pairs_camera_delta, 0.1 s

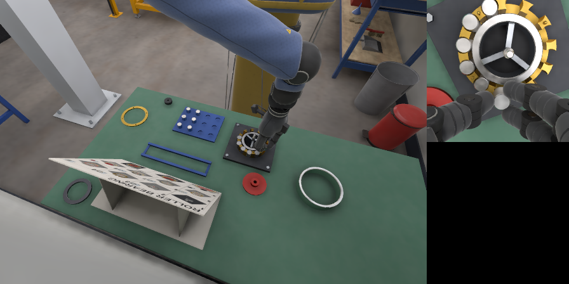R 191 11 746, 0 56 83, 71 -58 39, 8, tips 0 -16 177, 15 15 178, -15 15 178. Base. Camera 707, 0 -56 -83

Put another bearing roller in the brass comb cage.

position x=+0 y=+6 z=+8 rotation rx=-0.3 ry=+0.5 rz=-0.4 grip=-8 thumb thumb_x=+0 thumb_y=+4 thumb_z=-1 index index_x=+0 index_y=-3 index_z=-1 middle middle_x=+0 middle_y=-4 middle_z=-1 | base forward=+0 left=+0 turn_left=+0.0
